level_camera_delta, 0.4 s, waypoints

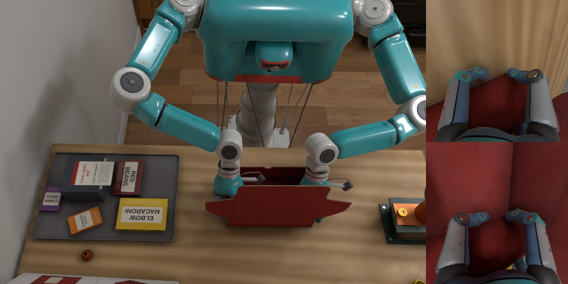R 41 1052 405, 0 87 -49, -71 -35 -61, 41, tips 0 -27 123, 29 0 122, 0 27 122, -27 0 123. L 276 1058 397, -2 87 -49, 59 -39 -71, 45, tips 0 32 123, 28 0 123, 0 -26 120, -27 0 123. Base. Camera 1899, 0 86 51, 100 0 0

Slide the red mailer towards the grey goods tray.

R500470496498501501504t500499500i500500501m500502501r499500501 L500472511499500499516t500497500i501500500m500480505r498500500 B500500500
